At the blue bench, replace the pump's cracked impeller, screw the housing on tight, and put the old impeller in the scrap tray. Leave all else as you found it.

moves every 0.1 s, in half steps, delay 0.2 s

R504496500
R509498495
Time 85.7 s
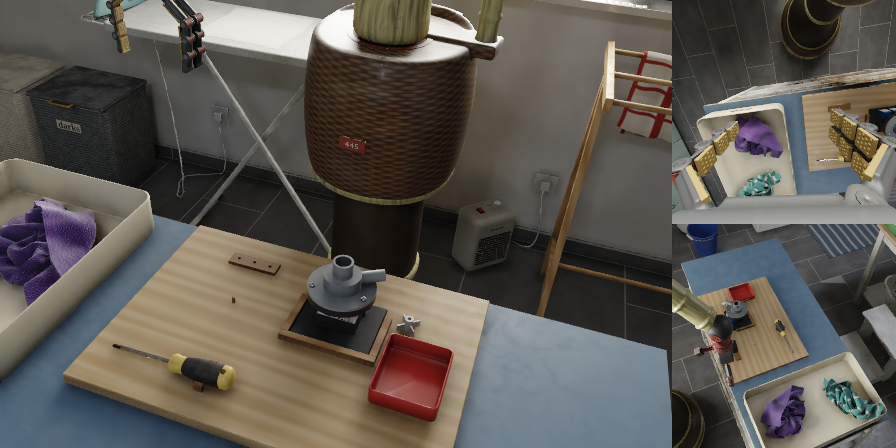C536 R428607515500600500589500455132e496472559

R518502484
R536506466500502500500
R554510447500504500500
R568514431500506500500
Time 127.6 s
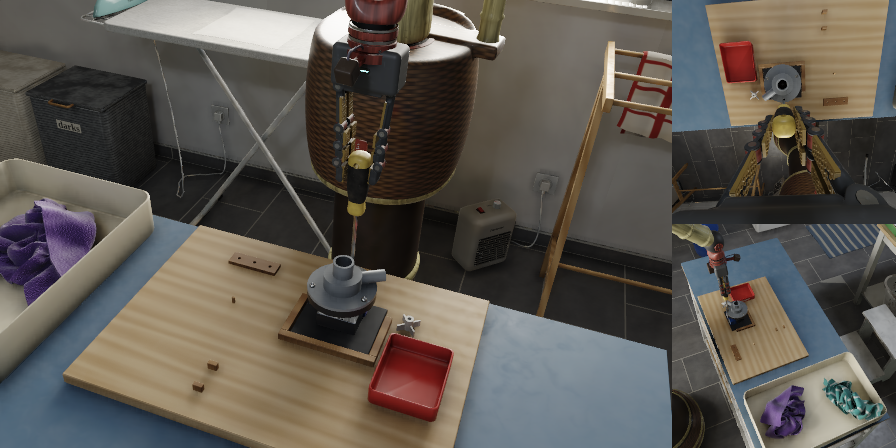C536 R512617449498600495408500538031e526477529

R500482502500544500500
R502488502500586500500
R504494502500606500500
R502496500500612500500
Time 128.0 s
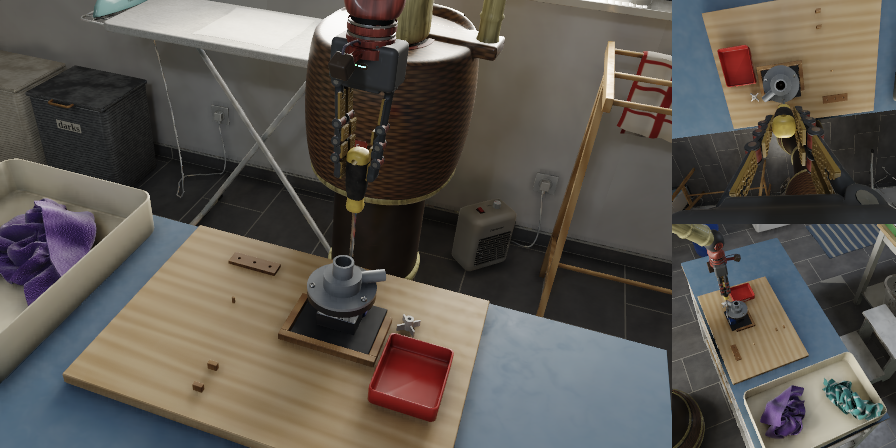C536 R512615449497600495419500558031e527477530

R502496498500616500500
R500498498500618500500
R498496496500618500500
R498496500500618500500
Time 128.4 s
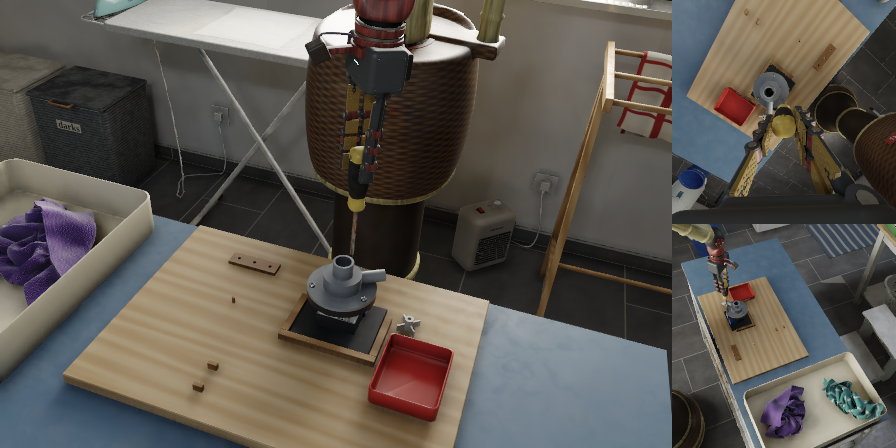C536 R513615448494600500490500600031e527478527

R496496498500620500500
R496496500500620500500
R492496501500620498500
R492496501500620498500
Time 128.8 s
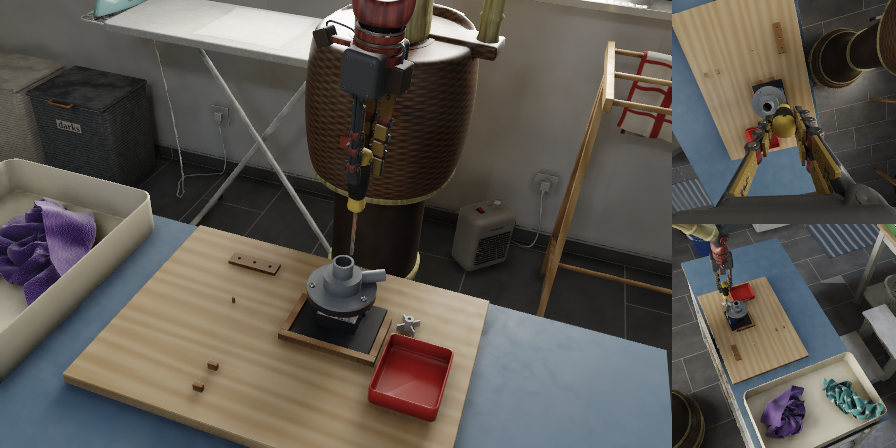C536 R512615447496600505571500570031e526480524

R496496504500620500500
R494496503500618500500
R494496503500618500500
R495496508500620500500
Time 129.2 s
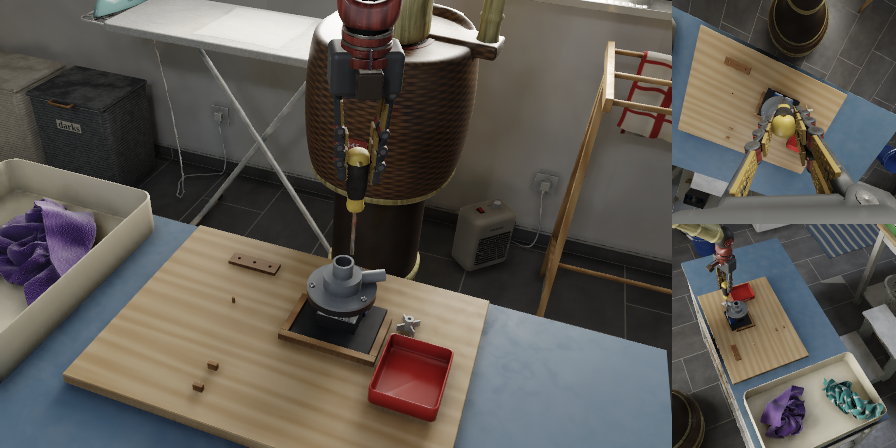C536 R511615446502600506599499488031e524481524

R497496508500620500500
R497496508500620500500
R497496508500620500500
R497496510500620500500
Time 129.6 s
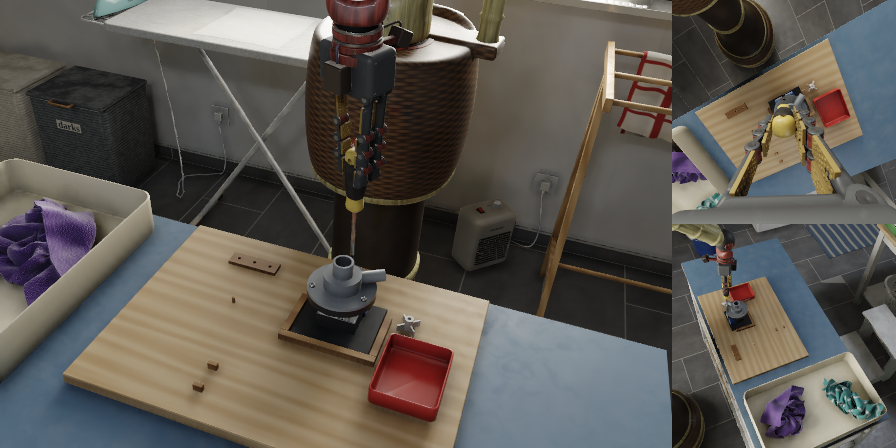C536 R510615447506600502552499415031e523480526

R497496510500618498500
R499496508500618498500
R501496506500584500500
R500496504500536500500
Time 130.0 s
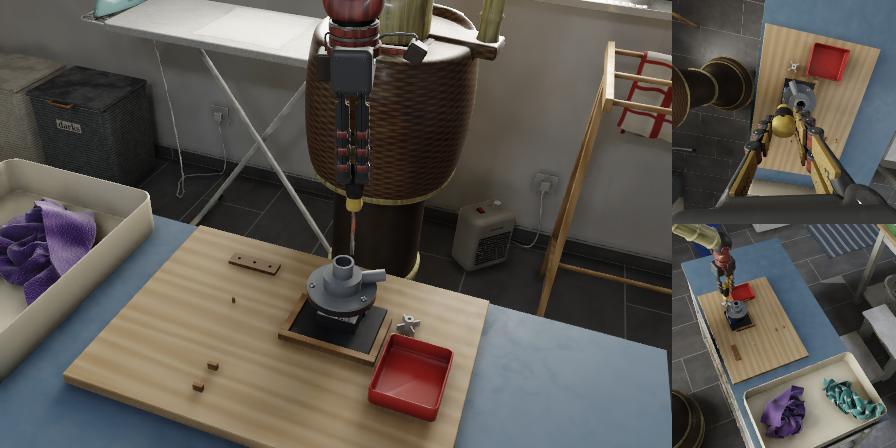C536 R510615448506600497466499406031e523478529

hold
R498496502
hold
R500504504
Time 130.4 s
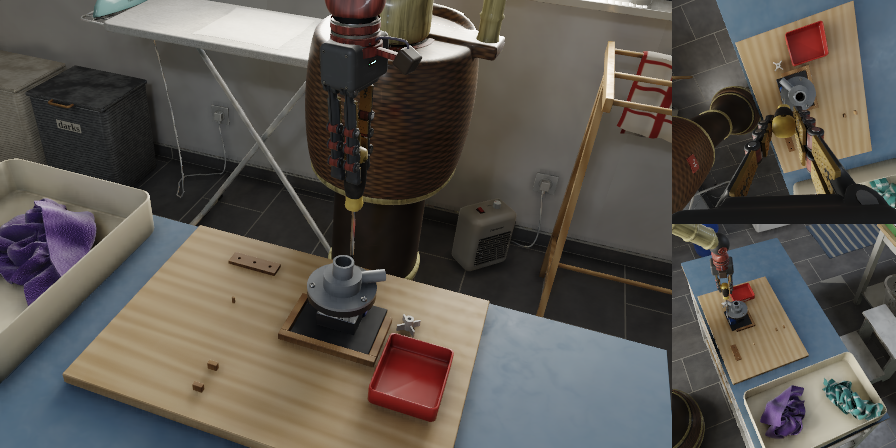C536 R510615448505600496442500418031e523478529

R502514504
R500514502500466500500
R498506500500420502500
R492506497500392500500
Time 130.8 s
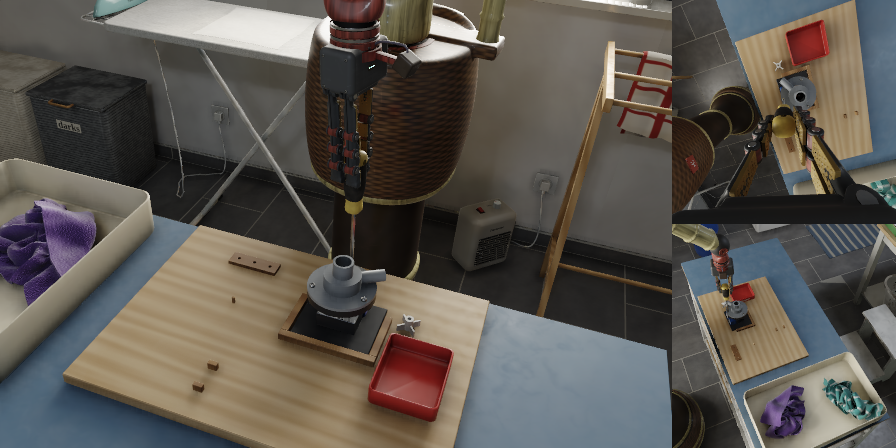C536 R510617448506600496450500413031e523479528

R492504497500382500500
R496504500498380502500
R502504498498380504500
R504504498498378504500
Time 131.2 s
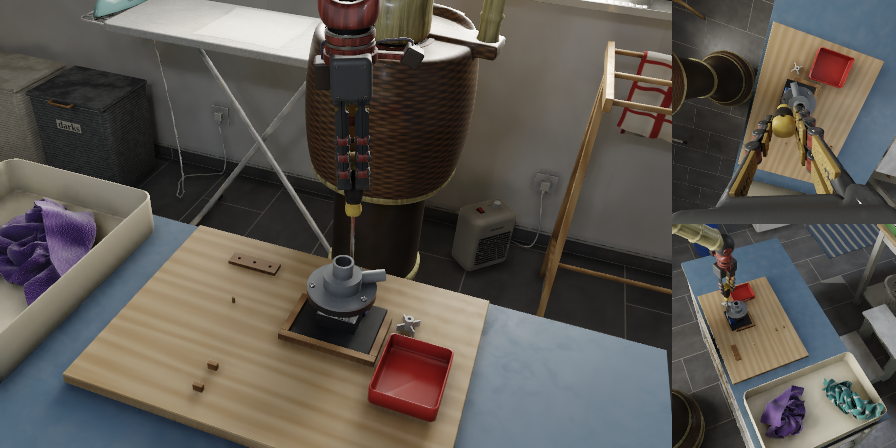C536 R509617447508600501521500402031e522481525

R504504498498378502500
R502504500498380500500
R504504502498380500500
R508504505498378502500
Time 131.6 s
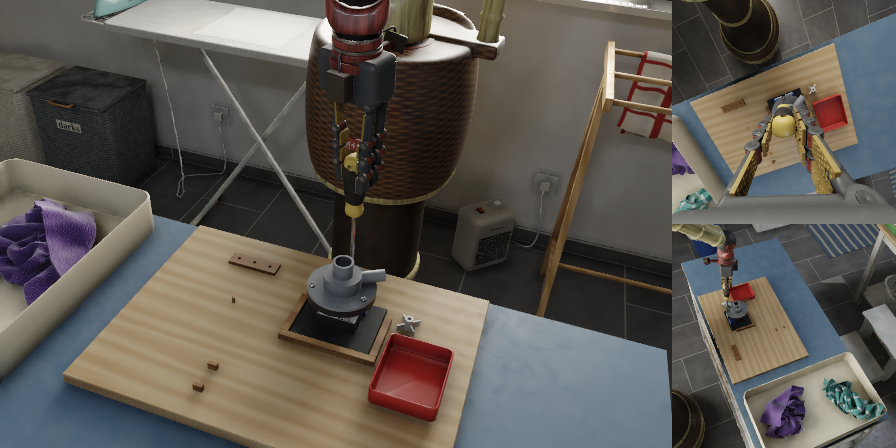C536 R510617446503600506594499465031e523482522

R508504505498378502500
R505504509498378500500
R503504510498378500500
R503504512498380500500
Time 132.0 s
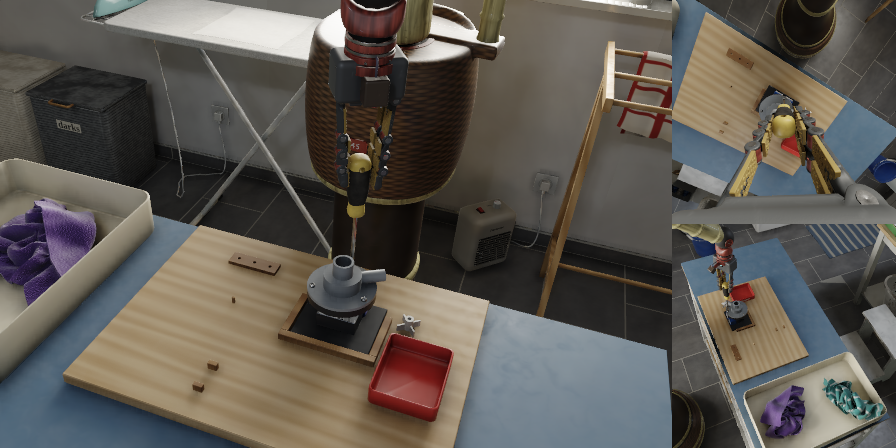C536 R512617446498600506591499542031e526482523

R505504511500380502500
R503504512500378502500
R499504512500378500500
R497504512500380500500
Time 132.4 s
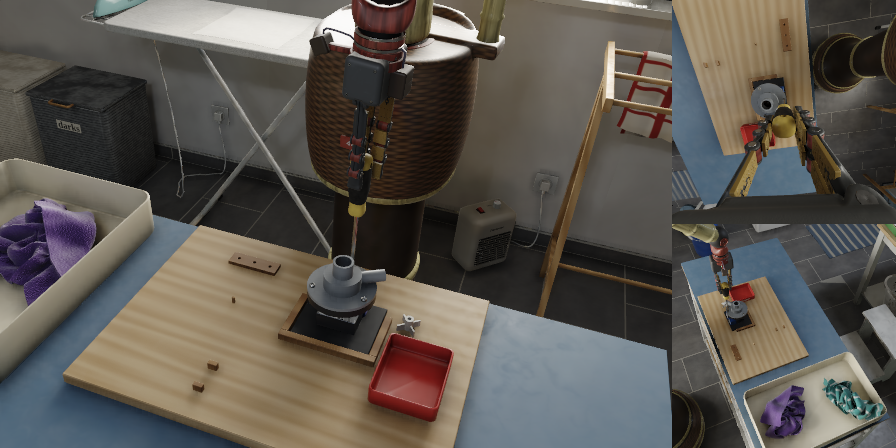C536 R513617447494600501513500599031e528480526

R495504512500384500500
R495504512500386502500
R493504511498388502500
R493504507500406502500
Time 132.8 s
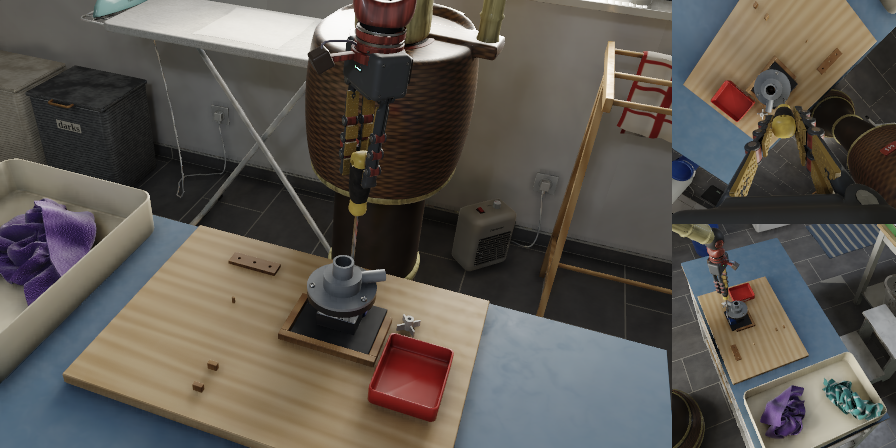C536 R513617448496600497440500580031e527478529

R495504506500448502500
R498504504
hold
hold
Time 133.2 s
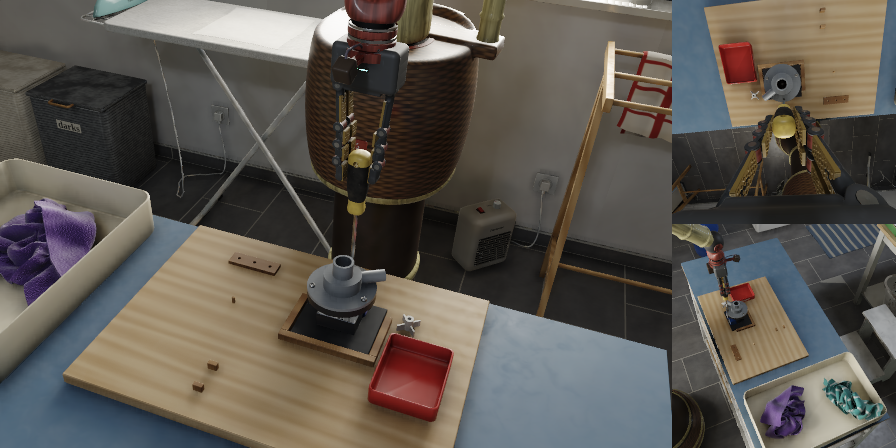C536 R512617449498600495408500538031e526478530

R496494504500500500500
R496484504500508500500
R498482502500546500500
R502488502500588500500
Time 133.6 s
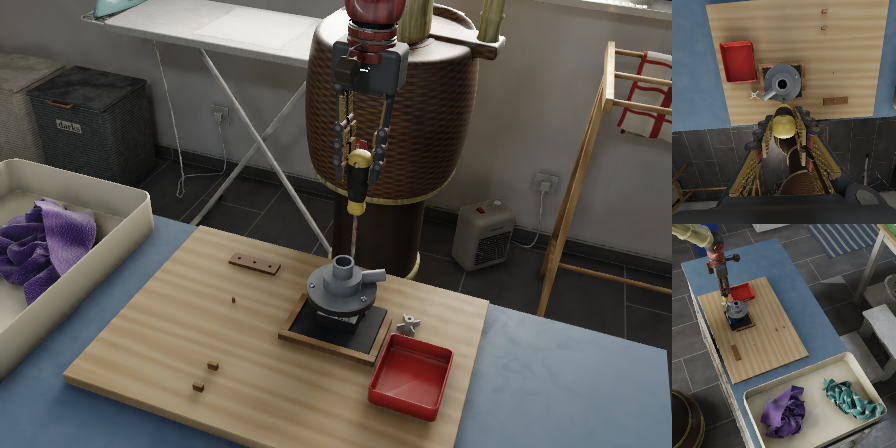C536 R512617449498600495408500539031e526477530

R504494500500610500500
R502496498500614500500
R502496498500616500500
R500496498500618500500
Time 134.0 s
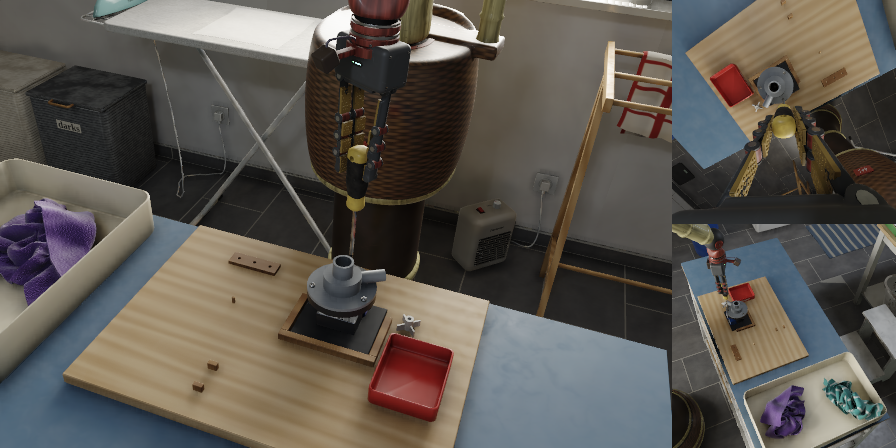C536 R512615448495600498460500592031e527478529

R496496498500618498500
R494496497500620498500
R498496500500620500500
R496496500500620500500
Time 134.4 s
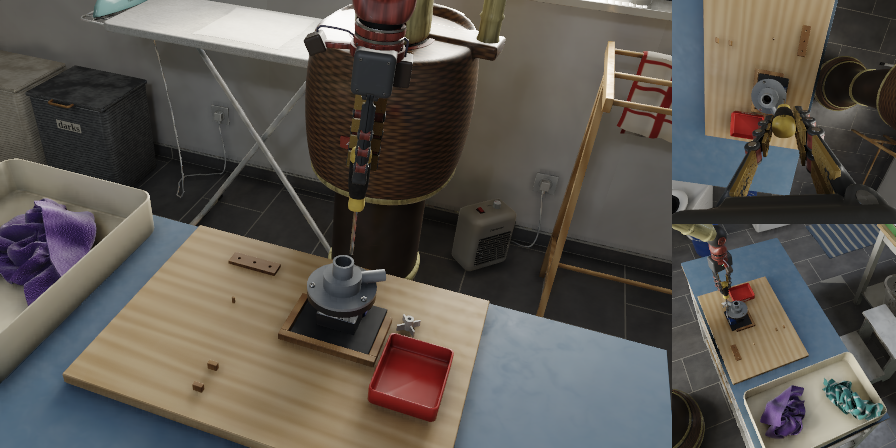C536 R512615447496600502536500593031e527479526

R496496502500620500500
R496496502500620500500
R496496502500618500500
R494496503500618500500
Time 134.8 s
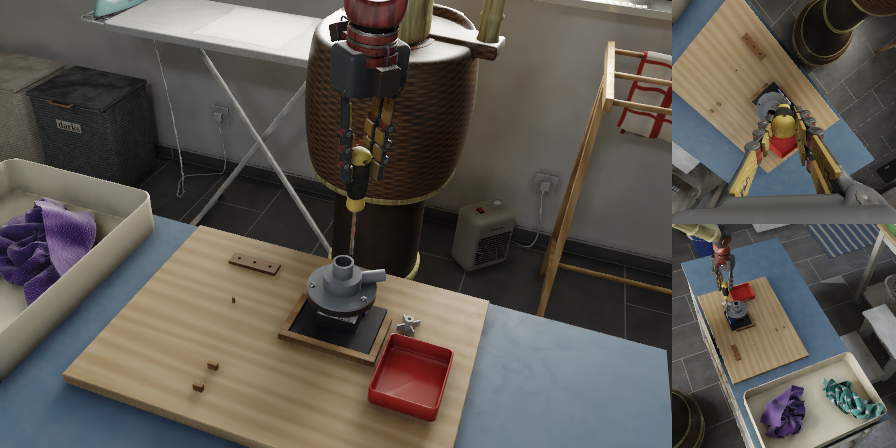C536 R511615446500600505598500519031e525480525

R491496505500620498500
R491496505500620498500
R497496508500620500500
R497496510500620500500
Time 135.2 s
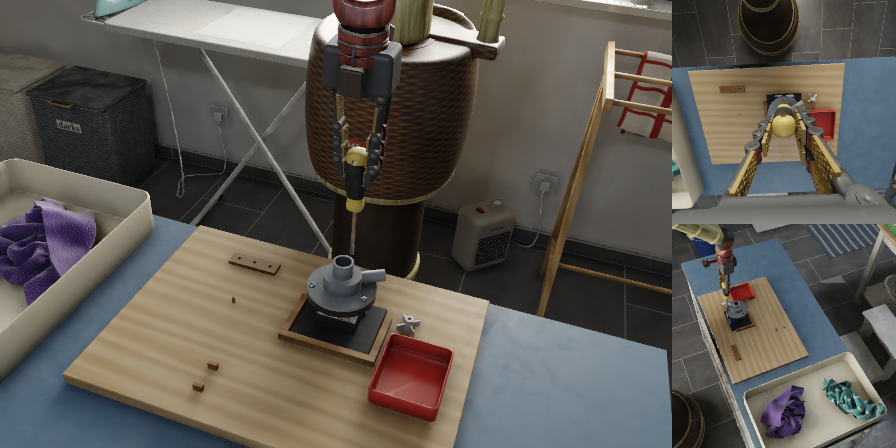C536 R510615447504600504583499444031e523480525

R499496508500620500500
R499496510500618500500
R499496508500618500500
R501496508500616500500
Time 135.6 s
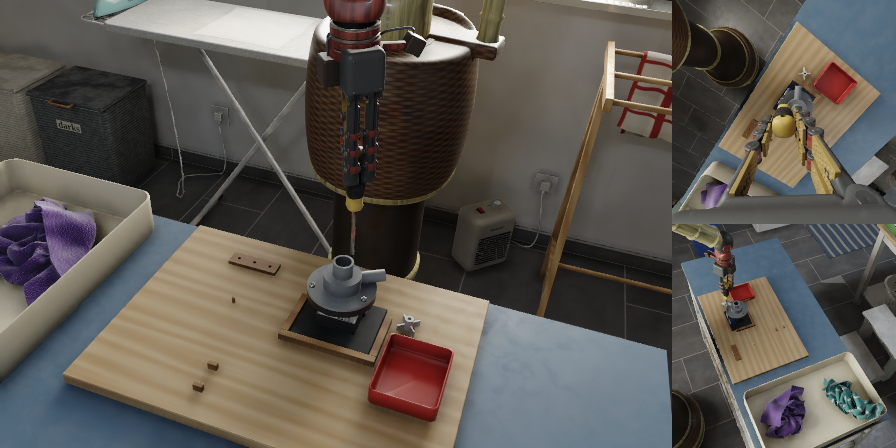C536 R510615448506600500508499400031e523479528

R501496506500580500500
R502496504500532500500
hold
hold
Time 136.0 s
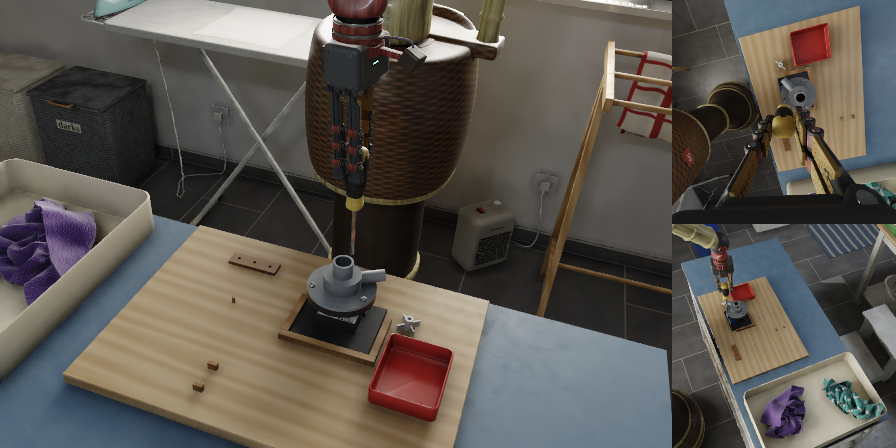C536 R510615448504600496442499418031e524478530

R498508504
R498518504500492500500
R496514504500452500500
R494506501500406500500
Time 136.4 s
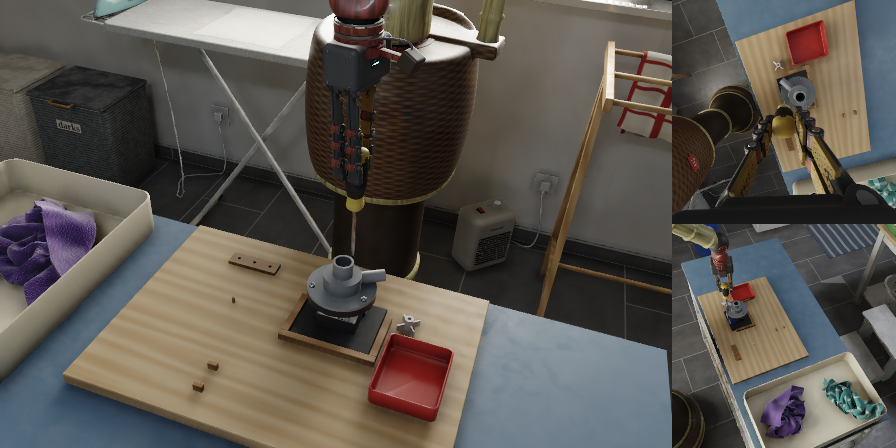C536 R510617448504600496444499417031e524479529

R492504497500384500500
R494504497500380502500
R496504496500380502500
R500504498498380502500
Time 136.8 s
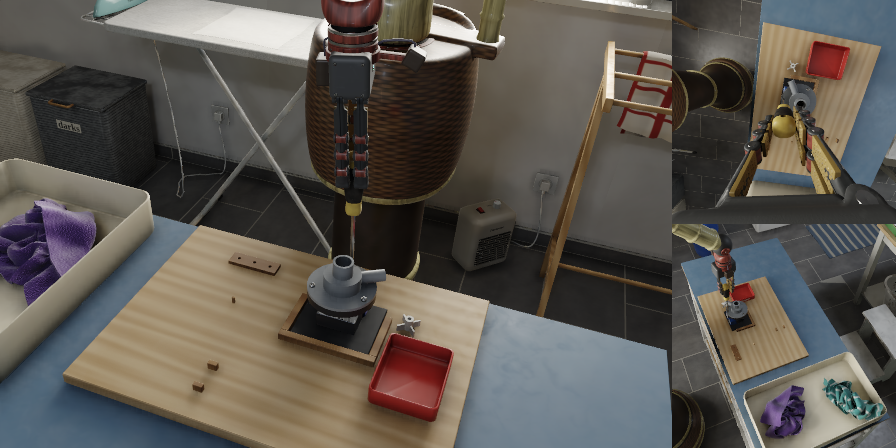C536 R509617447507600500508499400031e522481526

R506504499498378504500
R508504499498378504500
R506504501498378502500
R504504502498378500500
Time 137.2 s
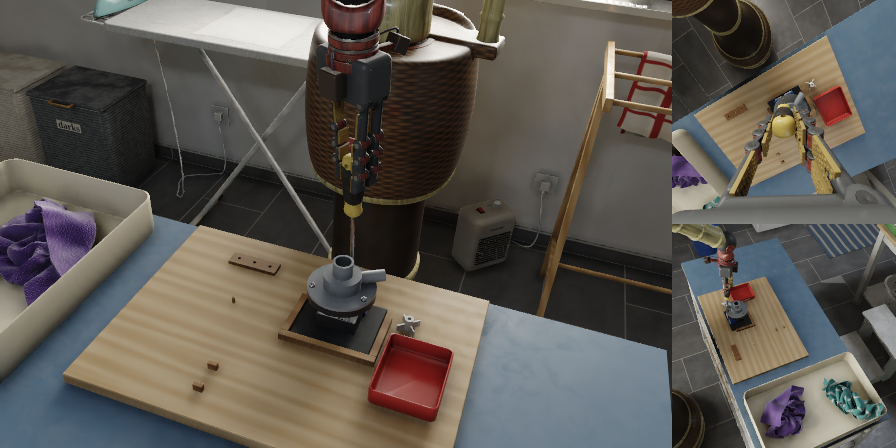C536 R510617446504600504583499444031e523482523

R506504505498380500500
R507504507498380502500
R507504509498378502500
R507504511498378502500
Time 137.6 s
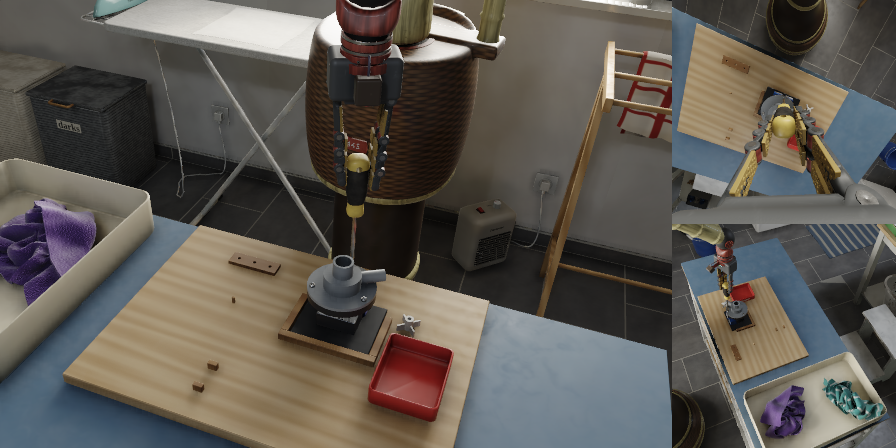C536 R512617446499600505592499540031e525482523

R507504509500380502500
R501504510500380500500
R499504512500378500500
R496504516498378500500
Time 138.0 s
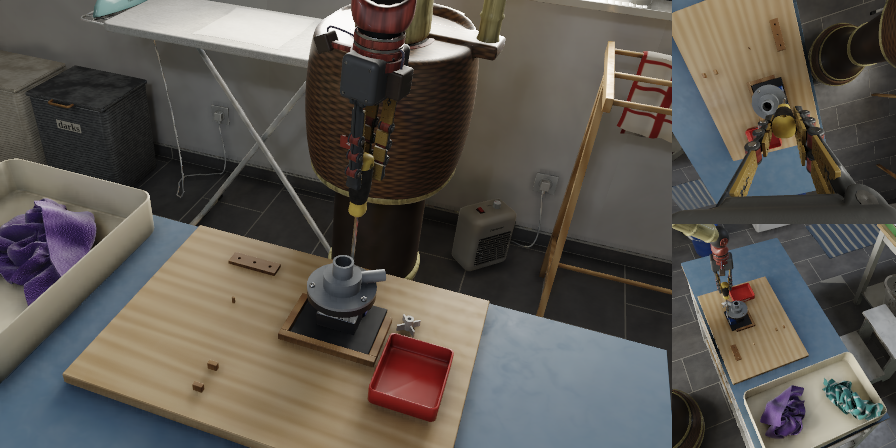C536 R513617447495600502526499597031e527481525

R499504514498382502500
R497504512500384502500
R495504510500386502500
R493504507500390502500
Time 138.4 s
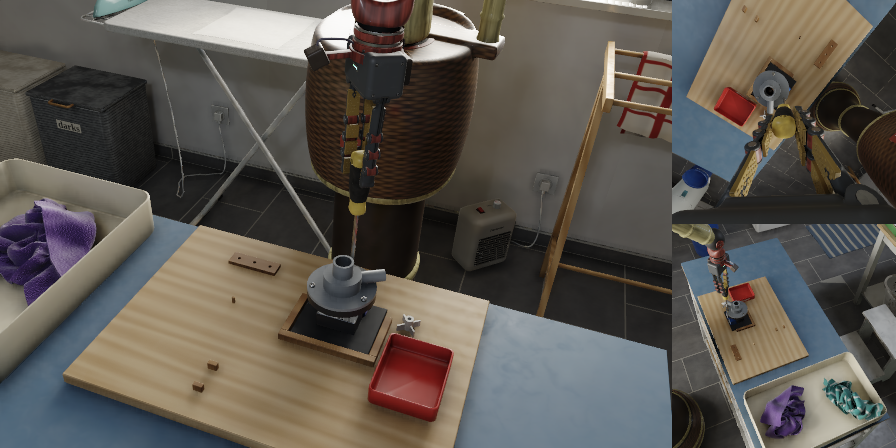C536 R513617449496600497451501587031e527479529

R493504505500422502500
R498504504500466502500
hold
hold
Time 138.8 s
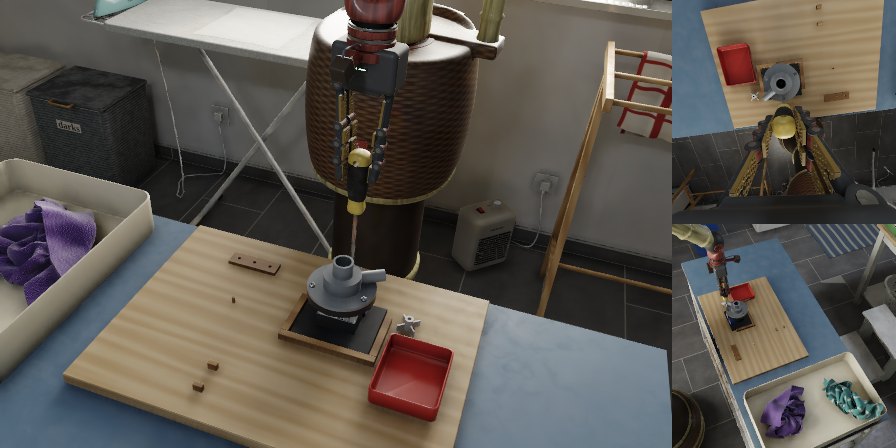C536 R512617449499600495408500539031e526478530

R496492502500500500500
R496482502500508500500
R498482502500548500500
R502488502500590500500
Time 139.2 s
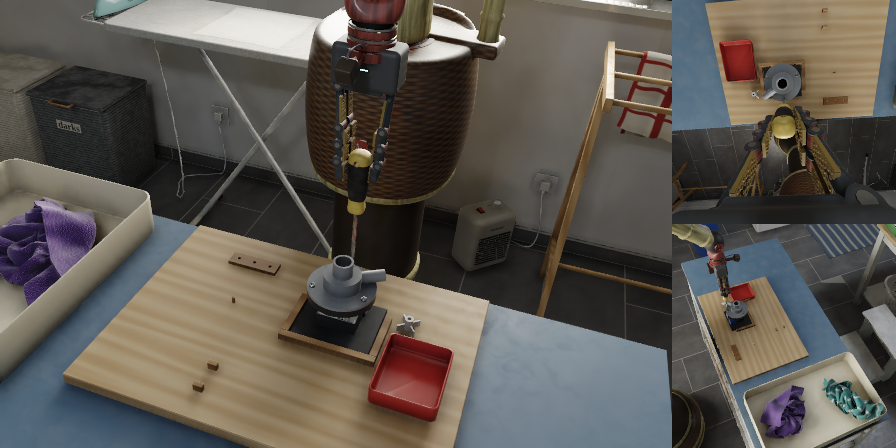C536 R512617449498600496408500539031e526478530

R504494500500608500500
R504496498500612500500
R502496498500616500500
R496496498500618498500
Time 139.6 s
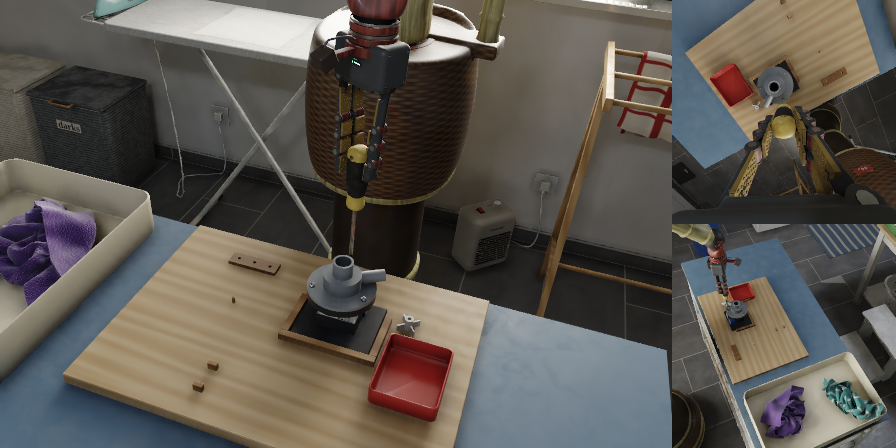C536 R512615448496600498450500587031e527478529

R496496498500620498500
R498498500500620500500
R498496500500618500500
R498496500500618500500
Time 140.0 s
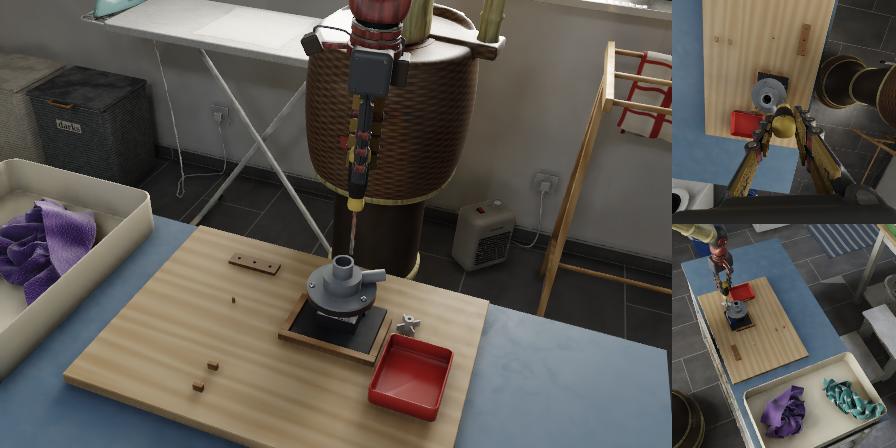C536 R512615447497600502536500593031e527479527

R496496502500620500500
R496496502500620500500
R492496501500620498500
R490496503500620498500
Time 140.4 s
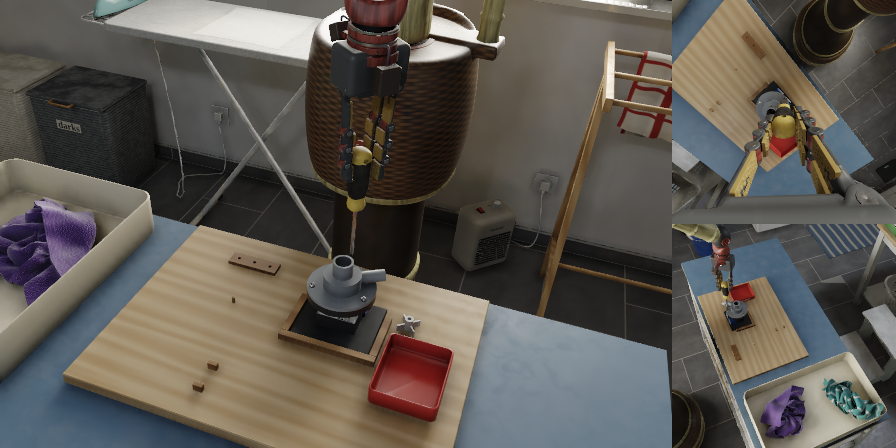C536 R512615447499600504598500519031e525480525

R493496505500620500500
R495496508500620500500
R497496508500620500500
R499496508500618500500
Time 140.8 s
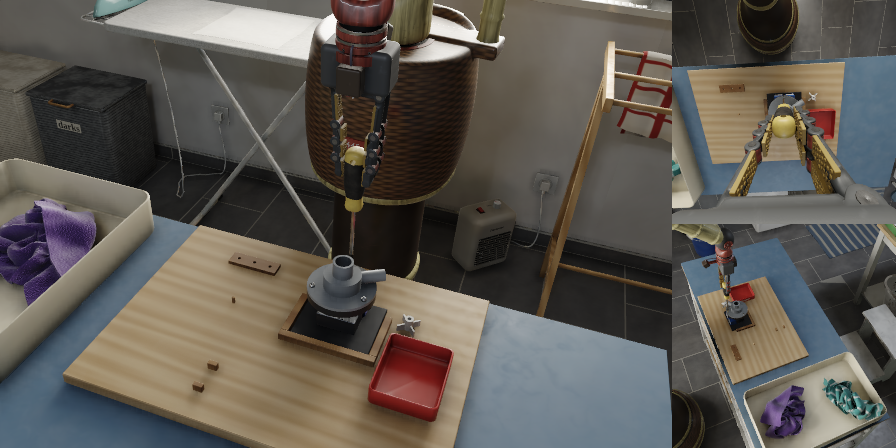C536 R510615447503600503583499444031e524480526

R499496508500618500500
R499496508500620500500
R495496508500620498500
R497496508500616498500
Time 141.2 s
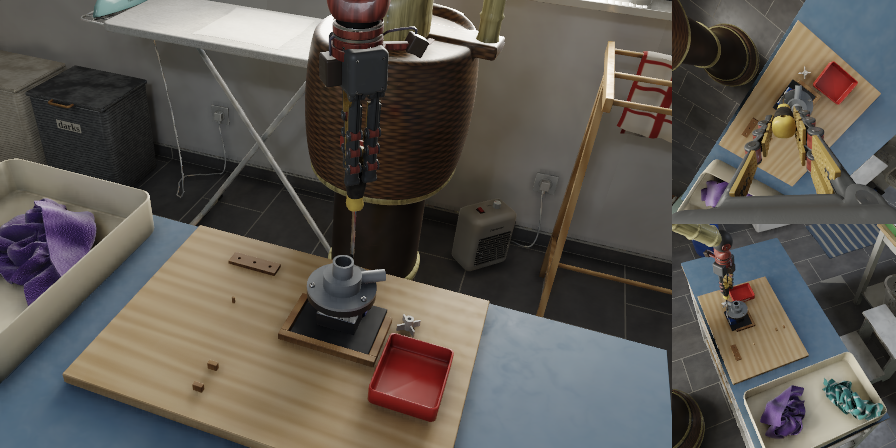C536 R510615448504600500508499400031e524479528

R501496506500580500500
R500496504500532500500
R500496502500506500500
hold
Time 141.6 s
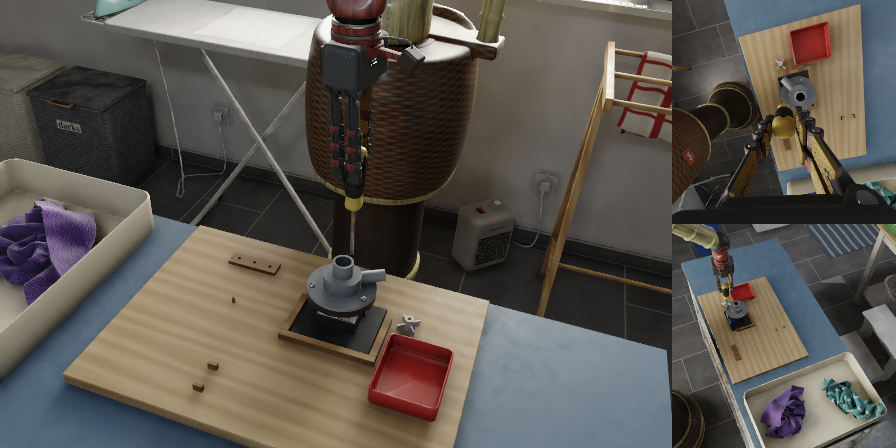C536 R510615448504600497442500418031e524478530

hold
R500506504
R500516504500492500500
R498514502500450500500
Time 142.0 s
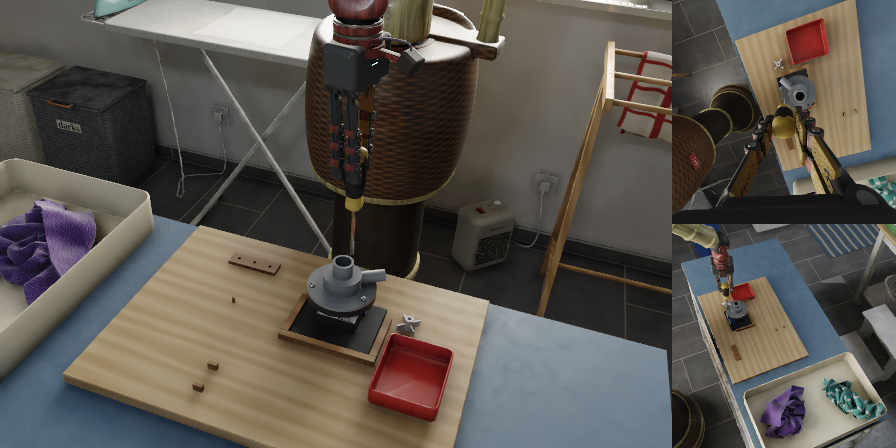C536 R510615448504600497442500418031e524479529

R494506499500406500500
R492504501498384500500
R494504499498380502500
R496504498498380502500
